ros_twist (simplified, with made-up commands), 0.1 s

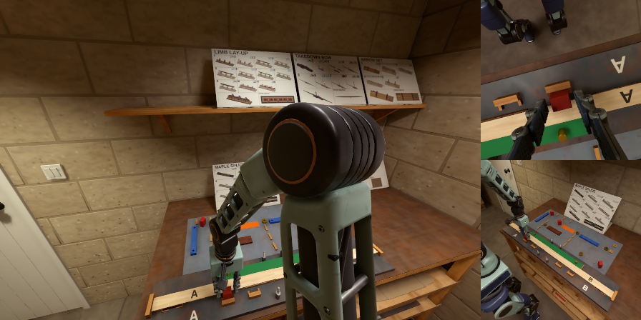R 346 81 72, 0 1 -100, 0 100 1, 46. Base. Camera 11 114 690, 90 -21 -39, -23 -97 0

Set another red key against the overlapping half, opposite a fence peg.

twist: {linear: {x: 0.042, y: -0.127, z: 0.110}, angular: {x: 0.00, y: -0.01, z: -0.32}}
gripper: {position: 0.046}
cmd_vel: {linear: {x: 0.000, y: 0.000}, angular: {z: 0.00}}
